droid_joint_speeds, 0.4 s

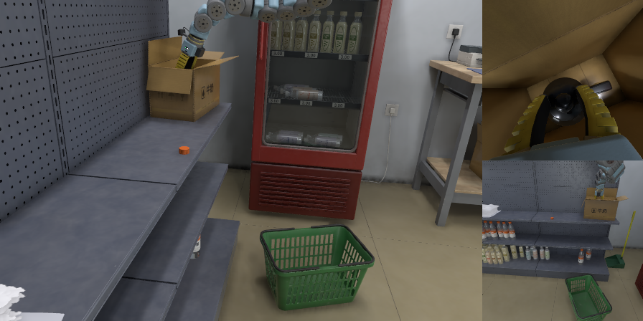R joints 53 4 27 19 40 -24 -148, 138 -595 917, -3 -42 -91, -100 7 0, 48. Torso joints 461. Base. Camera 1520 165 1168, -87 -31 -37, -35 94 4

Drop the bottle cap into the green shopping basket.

[0.11, 0.00, 0.04, 0.10, 0.07, -0.09, 0.15, 0.48, 0.000, 0.000, 0.000, 0.000]
